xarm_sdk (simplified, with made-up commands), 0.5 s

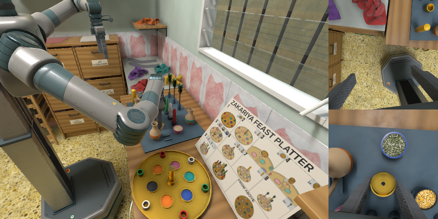R 544 -293 35, 0 0 -100, 25 97 0, 57. L 416 196 325, 0 0 -100, 0 -100 0, 128. Base. Camera 204 -938 633, 42 70 -57, 86 -51 0
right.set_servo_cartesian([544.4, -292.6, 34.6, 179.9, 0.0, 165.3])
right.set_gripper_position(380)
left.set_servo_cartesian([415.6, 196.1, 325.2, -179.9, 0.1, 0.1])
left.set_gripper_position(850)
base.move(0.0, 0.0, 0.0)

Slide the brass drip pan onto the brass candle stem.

right.set_servo_cartesian([550.9, -332.2, 143.6, 179.9, 0.2, 178.7])
right.set_gripper_position(313)
left.set_servo_cartesian([415.2, 196.1, 325.4, -179.9, 0.0, 0.1])
base.move(0.2, 0.1, 0.0)
